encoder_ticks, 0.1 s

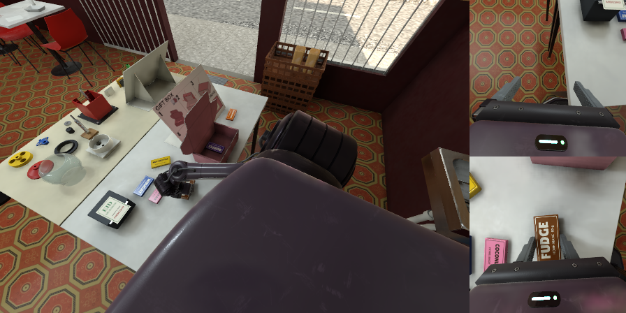R joints 10 23 -30 83 -39 -81 138, 449 -230 33, 11 -32 -94, -95 -31 0, 49. L joints -18 60 -55 125 30 -48 48, 316 197 109, 57 -4 -82, -1 -100 3, 110. Torso joints 835. Base. Head -60 56. Camera 90 -61 793, 28 -48 -83, -87 -50 0
2160,2311,1704,2993,1606,1122,3624,49,1845,2728,1428,3474,2392,1502,2596,110,835,0,0,2048,1365,2687

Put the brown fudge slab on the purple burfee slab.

2117,2271,1806,3074,1554,1036,3589,40,1845,2728,1428,3474,2393,1502,2596,110,835,0,0,2048,1365,2687
